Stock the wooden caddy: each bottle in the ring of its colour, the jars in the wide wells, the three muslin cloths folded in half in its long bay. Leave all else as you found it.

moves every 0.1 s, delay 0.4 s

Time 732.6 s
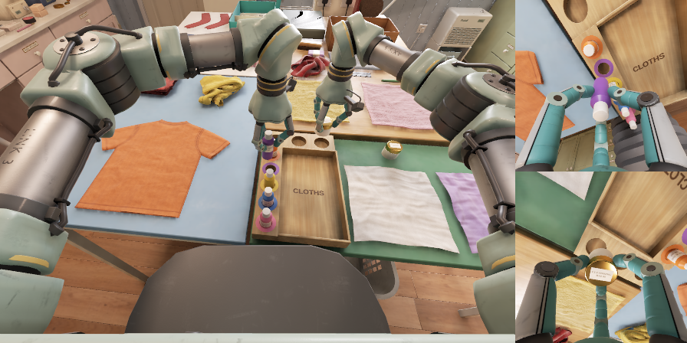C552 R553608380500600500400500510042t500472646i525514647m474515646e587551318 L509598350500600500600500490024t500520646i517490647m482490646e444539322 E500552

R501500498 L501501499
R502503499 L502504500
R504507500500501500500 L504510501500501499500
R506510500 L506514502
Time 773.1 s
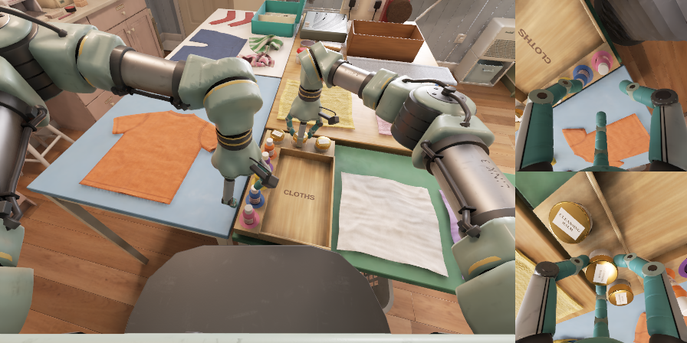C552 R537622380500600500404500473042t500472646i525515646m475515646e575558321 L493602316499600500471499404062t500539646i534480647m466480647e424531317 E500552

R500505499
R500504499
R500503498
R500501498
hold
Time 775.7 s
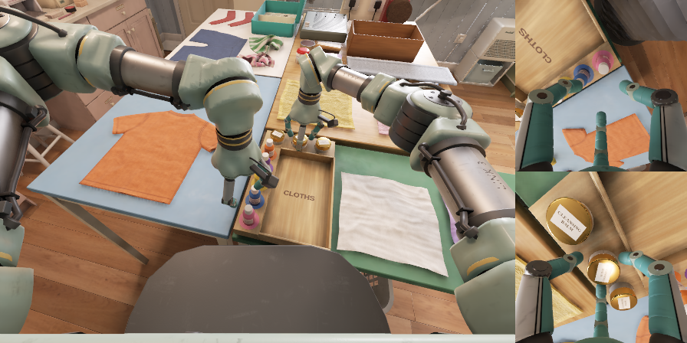C552 R538625380500600500404500473060t500462647i533519646m467519646e575559321 L493602316499600500471499404062t500539646i534480647m466480647e424531317 E500552

R498451498500499499500i498499499
R496455497500496499500
R491468496500490500500
R486481495500485500500
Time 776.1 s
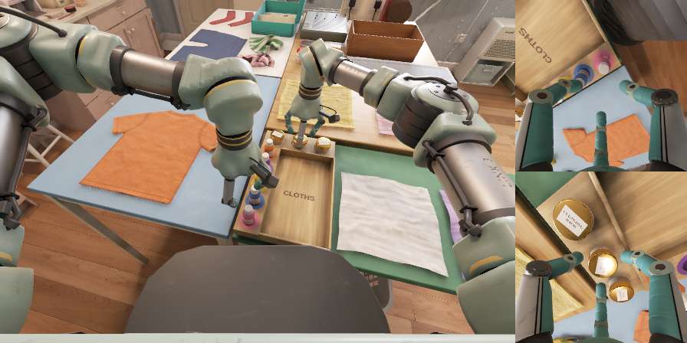C552 R537619380500600500404500473063t500462647i536520647m467519646e576557321 L493602316499600500471499404062t500539646i534480647m466480647e424531317 E500552

R483491494500481500500
R481494493500479500500
R481496493500478500500
R480496493500478500500
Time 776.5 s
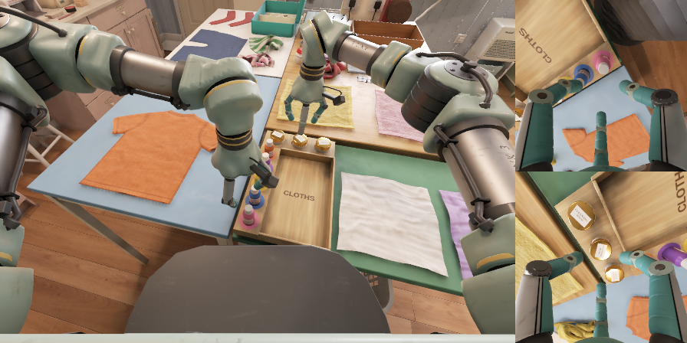C552 R536607380501600500406500467061t500462647i533519646m467519646e575548321 L493602316499600500471499404062t500539646i534480647m466480647e424531317 E500552

R480497493500478500500
R480497493500478500500
R481497493500479500500
R481497493500479500500
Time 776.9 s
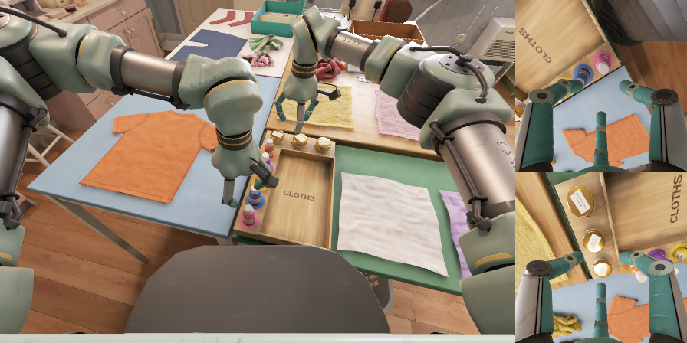C552 R530605378501600500415500447061t500462647i533519646m467519646e573546322 L493602316499600500471499404062t500539646i534480647m466480647e424531317 E500552

R480497493500479500500
R481497493500478500500
R481497493500478500500
R481497493500479500500
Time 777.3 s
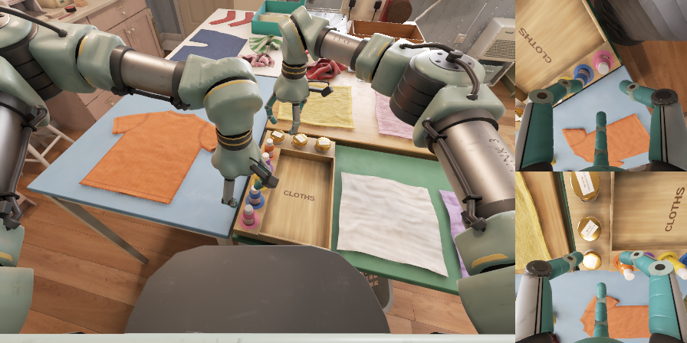C552 R524604377501600500431500428061t500462647i533519646m467519646e569545322 L493602316499600500471499404062t500539646i534480647m466480647e424531317 E500552

R482497493500480501500
R484497494500482501500
R487497495500486500500
R491498496500490500500
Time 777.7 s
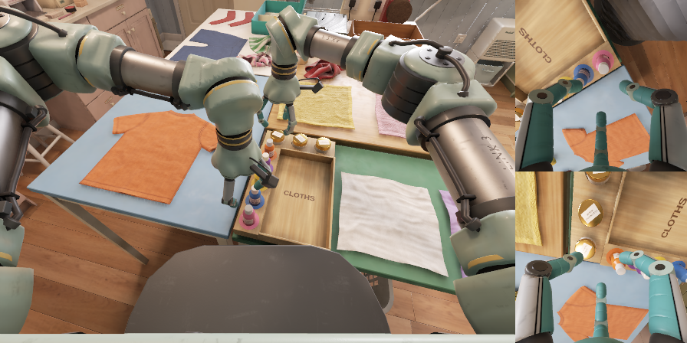C552 R517604375501600500450500414061t500462647i533519646m467519646e565544322 L493602316499600500471499404062t500539646i534480647m466480647e424531317 E500552

R495498497
hold
hold
hold
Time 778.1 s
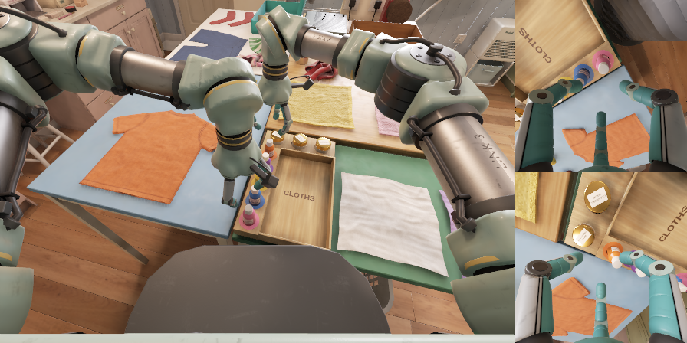C552 R512603373501600500467500406061t500462647i533519646m467519646e562543323 L493602316499600500471499404062t500539646i534480647m466480647e424531317 E500552

hold
B498495500
B496487501
B493476502
B490467503
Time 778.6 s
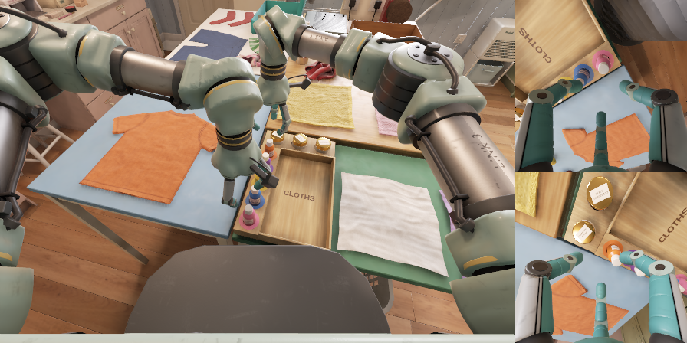C552 R512603373501600500470500405061t500462647i533519646m467519646e561543323 L493602316499600500471499404062t500539646i534480647m466480647e424531317 E500552

B487458503
B484451504
B483445504
B481440505
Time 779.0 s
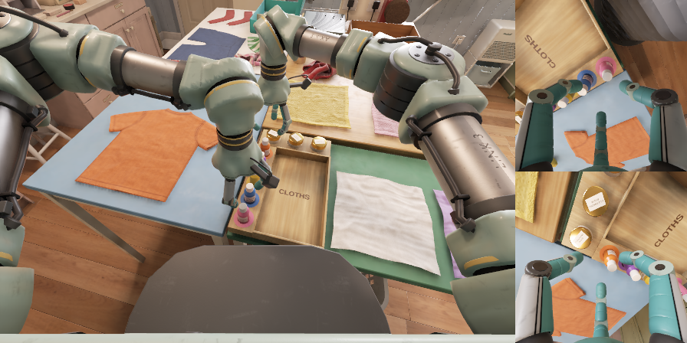C552 R513603373501600500470500405061t500462647i533519646m467519646e562542323 L494602316500600499470499404062t500539646i534480647m466480647e425531318 E500552

B480436505
B480434505
B480434505
B480435505
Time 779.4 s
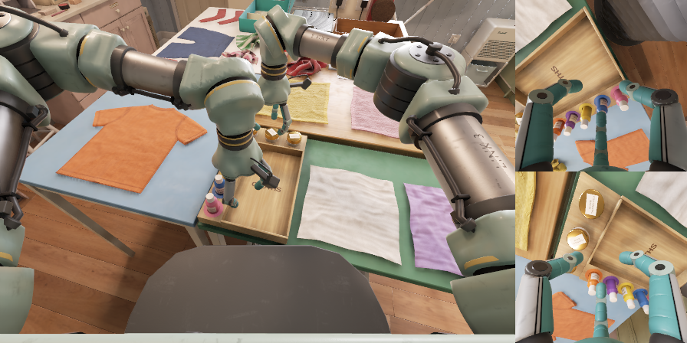C552 R512603373501600500470500405061t500462647i533519646m467519646e559543324 L493602316500600500470500404062t500539646i534480647m466480647e422531319 E500552

B480437504
B482441504
B483447504
B485453504
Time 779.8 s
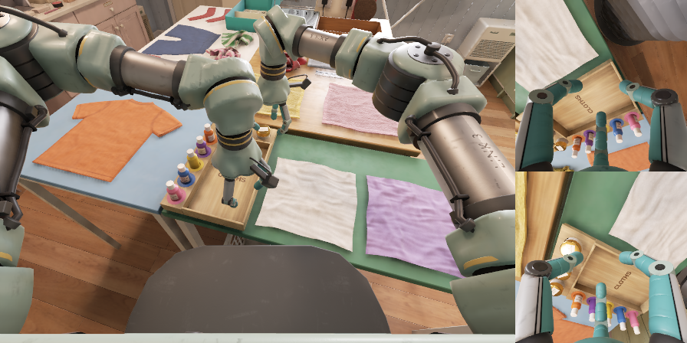C552 R511603373500600500470500405061t500462647i533519646m467519646e558543324 L493602316499600500470499404062t500539646i534480647m466480647e421531319 E500552

B488461503
B491469502
B493479501
B496489501
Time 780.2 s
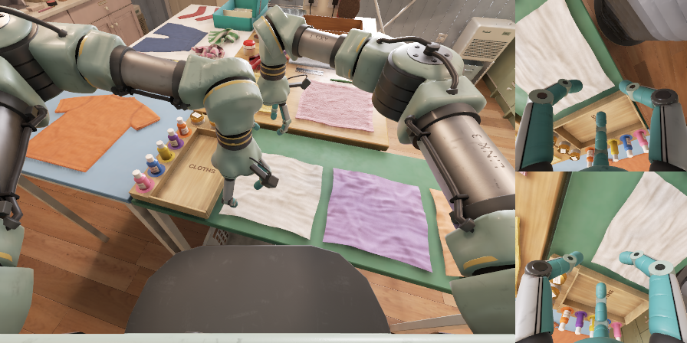C552 R511603373500600500470500405061t500462647i533519646m467519646e558543324 L493602316499600500471499404062t500539646i534480647m466480647e421531319 E500552

hold
hold
hold
hold
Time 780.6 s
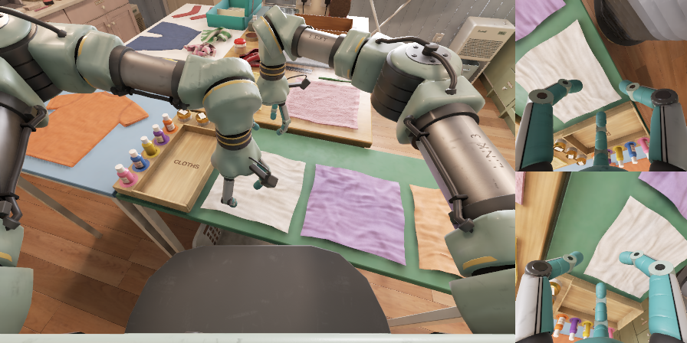C552 R511603373500600500470500405061t500462647i533519646m467519646e559543323 L492602317499600500471499404062t500539646i534480647m466480647e422531318 E500552

hold
hold
hold
hold
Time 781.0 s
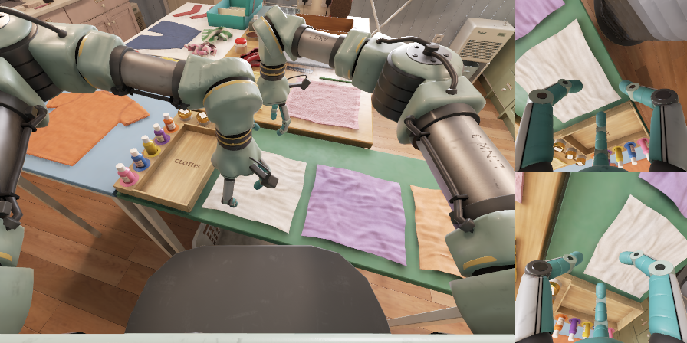C552 R512603373501600500470500405061t500462647i533519646m467519646e562543322 L493602316500600499471499404062t500539646i534480647m466480647e425531317 E500552

hold
R500504498 L500505499
R501510498501500500500 L501511498499500500500
R501520499502500500500 L501522498
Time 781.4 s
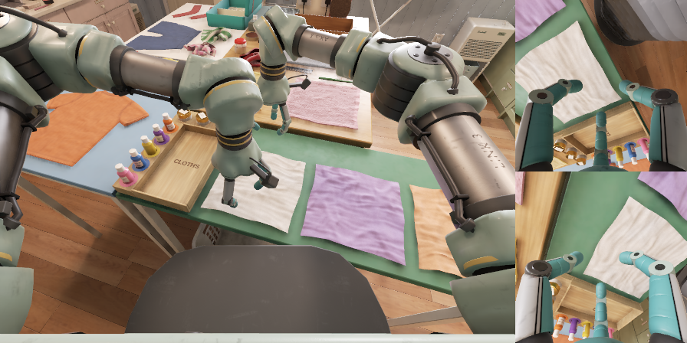C552 R511603373500600500470500405061t500462647i533519646m467519646e561543323 L493602316499600500470499404062t500539646i534480647m466480647e424531317 E500552

R501529499 L501530498498500501500
R501534500503500499500 L501536498498500501500
R501536499503499499500 L501538498498500501500
R501537499503499499500 L501539498498500500500
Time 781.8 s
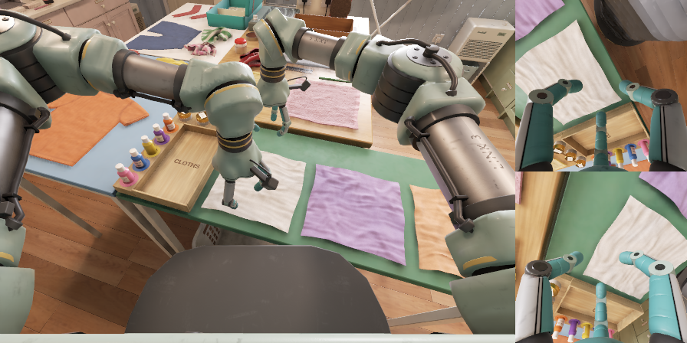C552 R512605373501600500470500405061t500462647i533519646m467519646e561543323 L493604316499600499470499404062t500539646i534480647m466480647e425532318 E500552

R501537499503499499500 L500538498498500500500
R501534499 L500536498498500500500
R501530499502500499500 L500532498498500500500
R501523499502500500500 L501525498
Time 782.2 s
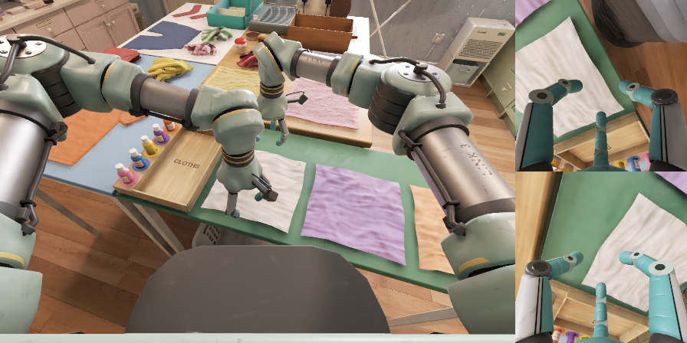C552 R512616373501600503470503405061t500462647i533519646m467519646e562550323 L493615316498600497471496405062t500539646i534480647m466480647e426539319 E500552

R501517499502500500500 L501518498499500500500
R501512499 L501513498
R500509499 L500509499
R500506499 L500507499
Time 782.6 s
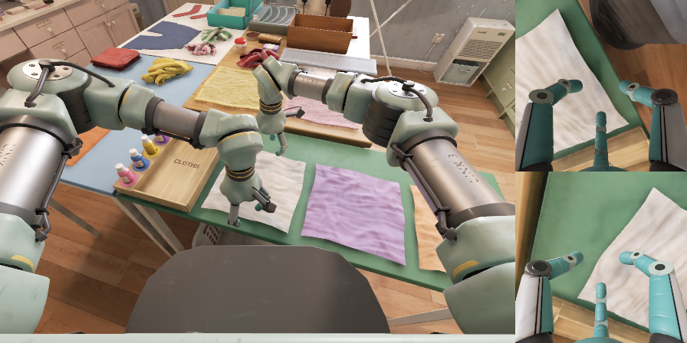C552 R512627374502600505471506405061t500462647i533519646m467519646e562557323 L493627316498600494471494405062t500539646i534480647m466480647e427547320 E500552

R500504499 L500505499
R500503499 L500503499
R501502498 L500502499
R501502498
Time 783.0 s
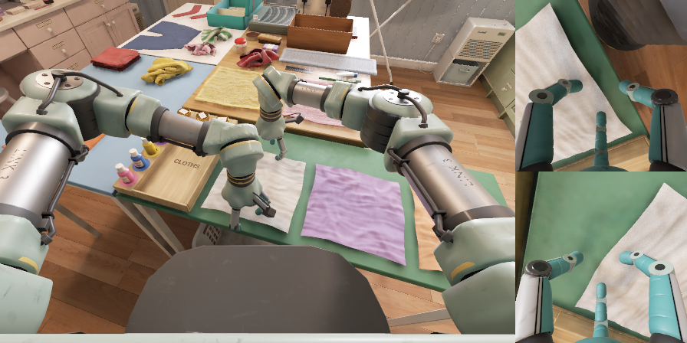C552 R512632374502600507471507405061t500462647i533519646m467519646e562560322 L493631315498600493471493405062t500539646i534480647m466480647e428551320 E500552

hold
Lm501500500
Ri500500501
hold
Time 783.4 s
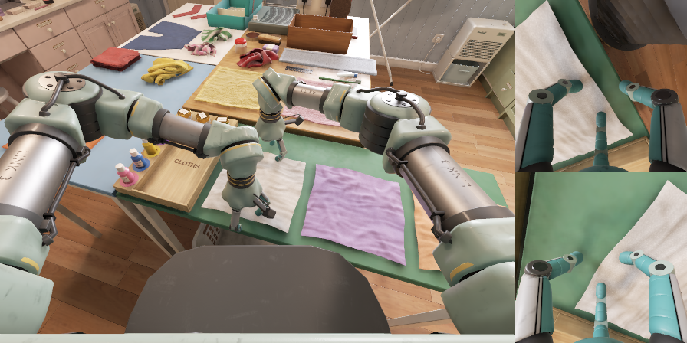C552 R512632374502600507471507405061t500462647i533519646m467519646e562561322 L493633316498600494471494405062t500539646i534480647m466480646e428552320 E500552

Li499500500
Rt500504500i497498501m503499501 Lt500496500i496502500m504502500
R500501498t500505500i496498500m504498500
Rt500505500 L500501500t500496500i496502500
R500502497t500505500i495497500m505498500 L500501500t500496500i495502500
Rt500505500i495498500m505498500 L500501501t500496500i495502500
R500502497t500505500m505498500 L501501501t500496500i495502500m505501500
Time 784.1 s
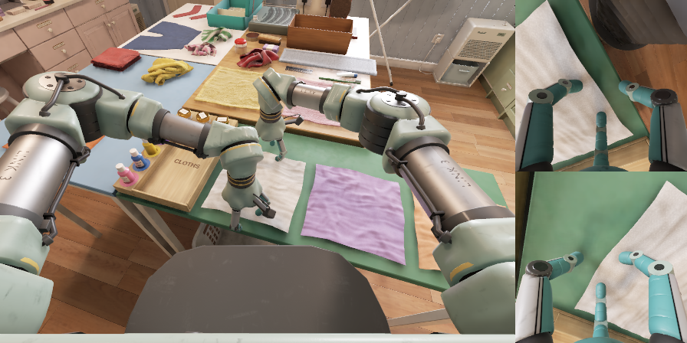C552 R512632374502600506471507405059t500463647i533519647m467519647e561561323 L494633316499600494471494405061t500537646i534481647m466481646e428552321 E500552

R500502497t500505500i499501500m505498500 Lt500496500i499499500m500499500
R499502497t500505500m505498500 L501501501t500496500
R499502496t500505500m506498500 L500501501t500496500
Rt500505500 L500501502t500496500
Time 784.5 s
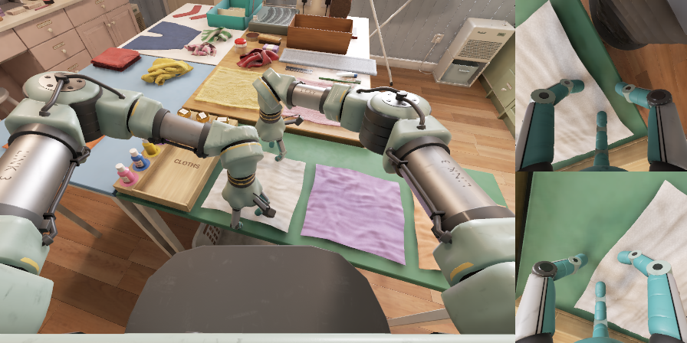C552 R512632374502600506471507405052t500470647i533517647m469517647e562561323 L494633316499600494470494405055t500532646i533483647m467482646e428552321 E500552

R500502496t500505500m506498500 L500501502t500496500
R501502496t500505500m507498500 L501501502t500496500
R501502496t500505500i499502500 L501501503t500496500
R501502496t500505500m507499499 L501501503t500496500
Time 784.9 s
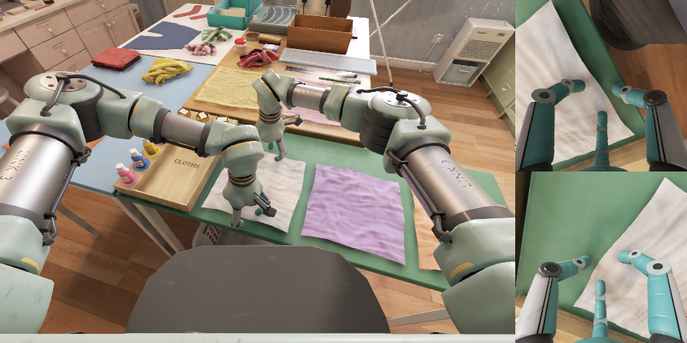C552 R511632373502600507471507405046t500476647i533516647m471515647e562561323 L494633317499600494470493405051t500527646i532484646m467483646e428552321 E500552

R501502496t500505500m508499499 L501501503t500496500
R501502496t500505500m508499499 L501501503t500496500
R501502496t500505500 L501501503t500496500
R501502495t500505500m506499500 L501501503t500496500
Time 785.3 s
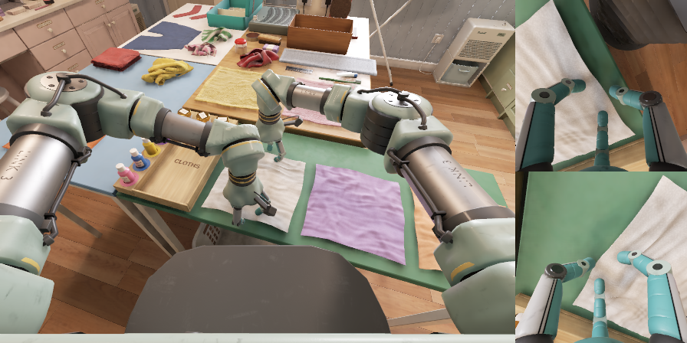C552 R511632373502600507471507405040t500482647i532517647m473512648e562561323 L494633317499600493470493405047t500522646i532485646m467484646e429552321 E500552

Rt500505500m506498500 L501501504t500496500
R501502495t500505500 Lt500496500
R501502496t500505500m507499500 L501501503t500496500
Rt500505499m507499499 Lt500496500
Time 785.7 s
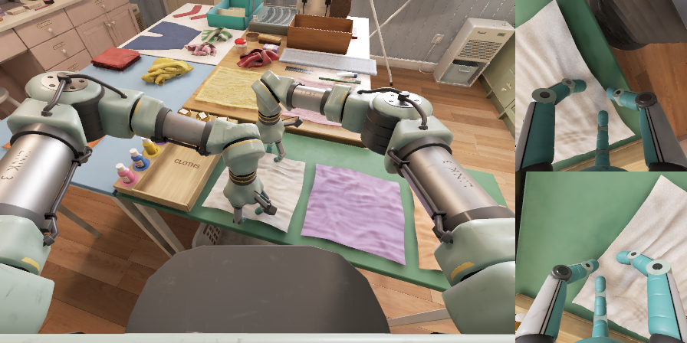C552 R511633372502600507471507405031t500488647i532516646m479511647e563561323 L494633318498600493470493405043t500517646i532485646m467485645e429552321 E500552

Rt500505499m507499499 L501501502t500496500
Rt500502500i499501500m504501499 Lt500496500
Rt500504497i492497498m508497496 Lt500496500
Rt500509495i486494496m514494493 Lt500496500
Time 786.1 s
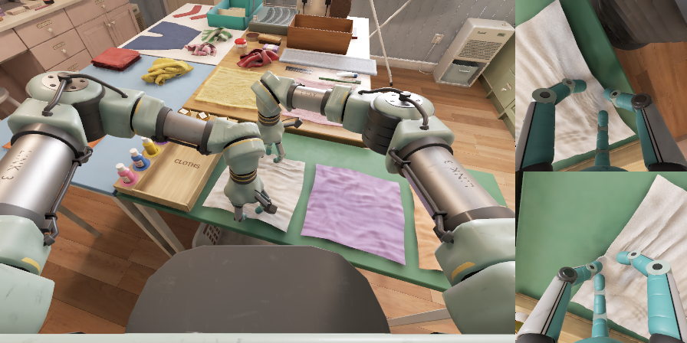C552 R511632372502600507471507405025t500494647i531516646m482507647e563561323 L494633318499600493470493405039t500512646i531485646m467485645e429552321 E500552

Rt500511493i482491494m517492490 Lt500496500
Rm513492493 Lt500496500
Rt500497503i504503504m499500502 Lt500496500
Rt500498503i504503505m500499502 Lt500496500
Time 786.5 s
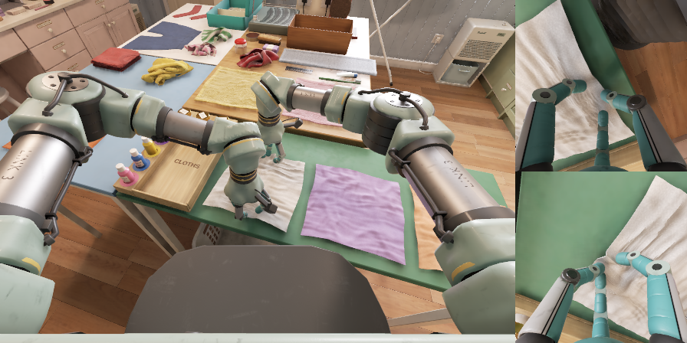C552 R511633371502600507471507405016t500499645i529515645m488506645e563561323 L494633319498600493470493405036t500507646i531485646m467485645e429552321 E500552

Rm501499502 Lt500496498i493501499m507500500
Rt500500501i498499502m502498501 Lt500492494i486505496m514504497
Ri498499501m503498500 L500501502t500485490i476511491m525510492
Ri497498500m504497500 L501500502t500480485i470516484m533515484
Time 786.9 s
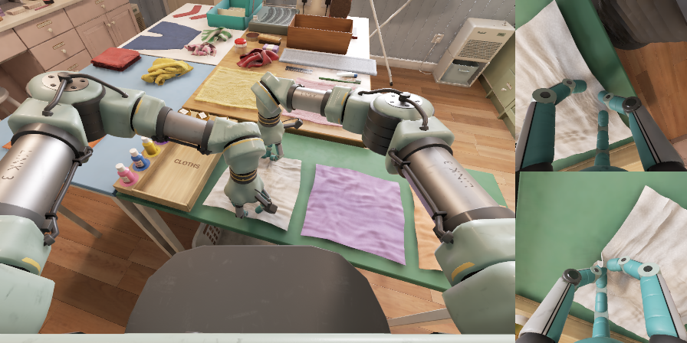C552 R511633371502600507471507405006t500500645i518510644m490506645e563561322 L494633319498600493470493405032t500503646i531485646m467485645e429552321 E500552

Ri496497500m505497500 Lt500509506i506496504m495496504
Ri495497500 Lt500513509i507496507m493496507
Ri496498500m506496499 Lt500516512i507494508m493495508
Ri495498500m506496499 Lt500508504
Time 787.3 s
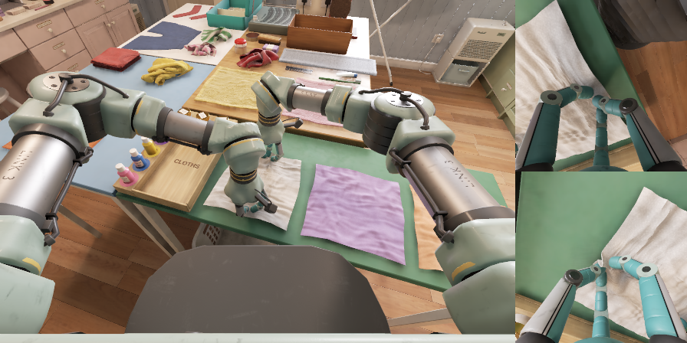C552 R511633371502600506471507405007t500499647i519511647m490506647e563561322 L494633319498600493471493405013t500491639i514492641m484491641e429552321 E500552

Ri495497500m507495499 Lt500501501i498501501m502500501
Ri495497500m507495498 L500500500i496501501m503501501
R500499499i494497499m508495498 L500499500i496502500m504501500
Ri493496499 Li495502500m504502500
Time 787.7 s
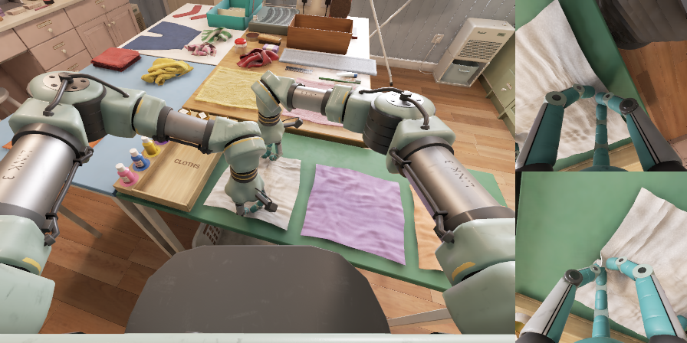C552 R511632371502600507471507405003t500498648i515508647m491505648e563561323 L495633320498600494471493405010t500499646i517491646m483491646e429552321 E500552

R501500500t500504498i495498498m506496497 L500500499i494502499m505502499
Rt500510495i489494494m513492492 Li495502500m505502500
Rt500515492i482491489m520489487 Li494502499
Rt500491500i482490489m521488487 Li494503499m504502500
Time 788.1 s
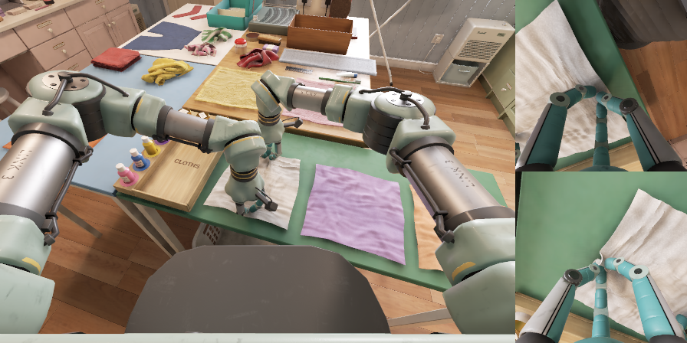C552 R511632371502600507471507405002t500496648i513507648m492504649e563561323 L495633320499600494471494405007t500500646i515492647m485492647e429552321 E500552

Rt500491499 Li494503499m505503499
Rt500491499m520489487 Li493503499m506503499
R500499499t500491499 Li493503499m506503499
Rt500491498 Li492504498m507503499
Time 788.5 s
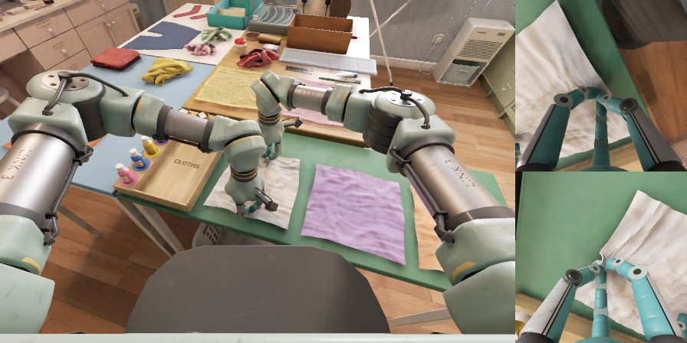C552 R511632371502600506471507405001t500497648i512507648m492504649e563561322 L495633320499600494470494405002t500500646i512494648m488493647e429552321 E500552

Rt500489499 Li491504498m507504499
Li495502497m508504498
Li495502497m509505497
Rt500498500 Lt500495498i490505495m509505495
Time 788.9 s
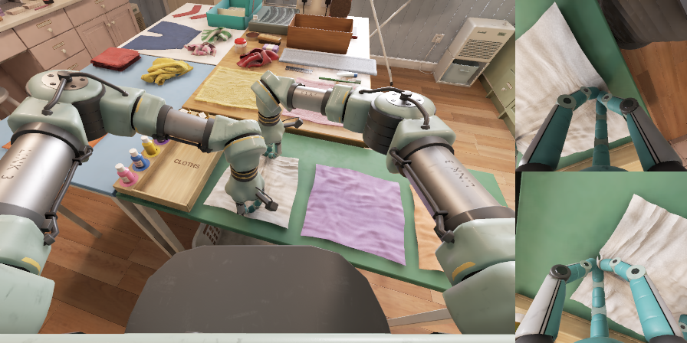C552 R511632371502600506471507405006t500483647i510502646m495497647e563561322 L495632320499600494470494405001t500502647i511495649m489494648e429552321 E500552

Lt500485491i477512486m521512486
Lt500477484i467518475m531518474
Lt500473480i464520468m535521468
hold
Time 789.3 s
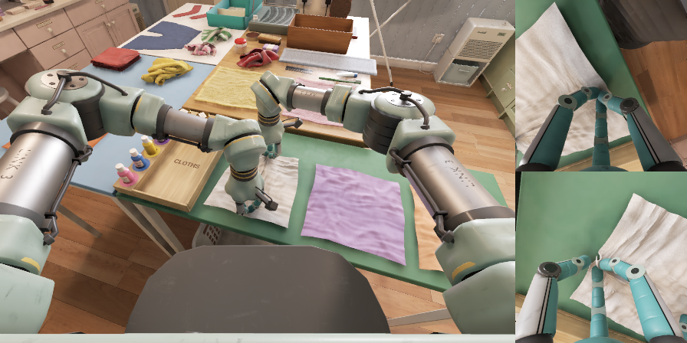C552 R511632371502600507471507405012t500474647i510501646m495496646e563561322 L495632320499600494471494405000t500502647i510495649m491495649e429551321 E500552

Lt500475481m534521469
hold
Lt500499496
Lt500509500
Lt500509499
Lt500509498
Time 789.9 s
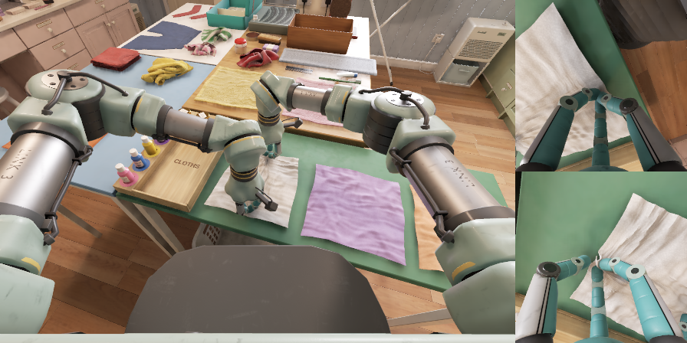C552 R511632371502600507471507405012t500474647i510501646m495496646e563561322 L495632320499600494471494405000t500500646i508495648m493495648e429552321 E500552

Lt500511499
Lt500511500
Lt500507500
hold
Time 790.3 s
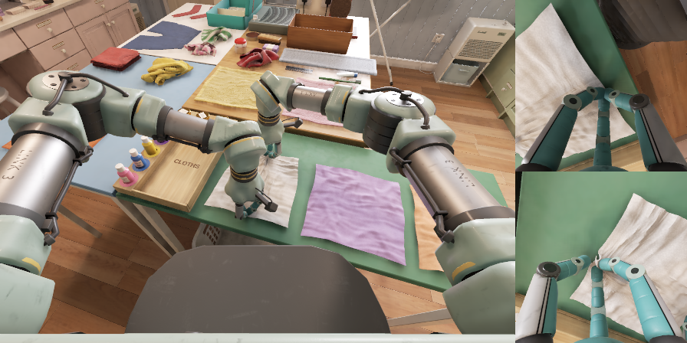C552 R511632371502600507471507405013t500474647i510500645m495495646e563561322 L495633319498600493471493405002t500514647i506505646m496504645e429552320 E500552

hold
hold
hold
hold
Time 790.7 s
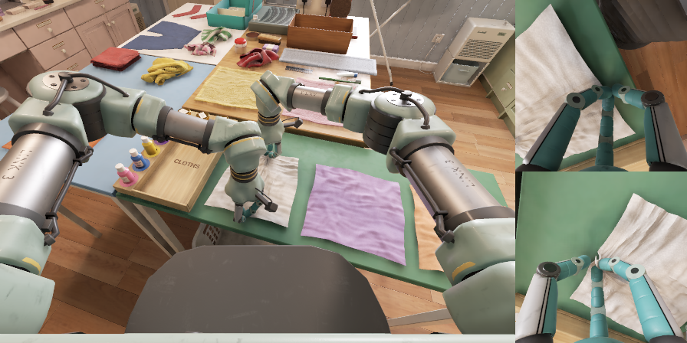C552 R511632371502600507471507405013t500474647i510500645m495495646e563561322 L495633319498600493471493405019t500527647i505513642m496511642e429552320 E500552

L500499500
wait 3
L500496499t500492500i477500484m521501484
L500493498t500499500i510484502m488485503
L500491497t500509500i527472505m474479505
L499492496500500501500t500516500i528476505m470474505
L499494496t500513500i524480503m476480503
hold
